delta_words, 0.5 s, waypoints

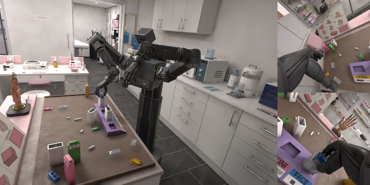R -231 478 1133, -1 100 2, -89 0 -46, 30, tips 12 18 105, 18 60 106, 4 60 106, -11 61 103, -23 58 92. L -23 268 833, 0 100 0, 57 0 82, 81, tips 13 10 103, 18 -89 104, 3 -90 105, -11 -90 102, -24 -88 86. Base. Camera 1452, 4 35 93, 99 -10 0

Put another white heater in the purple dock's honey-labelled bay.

R up 50 away 1 open 6t500497500i500503500m500503500r500503500l500507500 L away 1 tipaway 0 B500500500
